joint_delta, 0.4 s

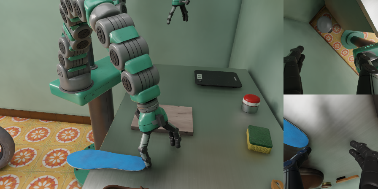R joints 16 13 8 18 -6 16 -96, 717 -473 933, 34 -3 -94, 29 95 8, 96, tips 0 -58 146, 12 55 147, -12 55 147. L joints 12 -4 22 24 -43 33 62, 332 433 1119, 0 0 -100, -36 -93 0, 126, tips 0 75 145, 12 -74 147, -12 -74 147. Camera 932 -916 1421, -47 72 -50, 84 54 -1

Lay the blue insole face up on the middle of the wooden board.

R497498514487487529429499t500501500i500500500m500500500
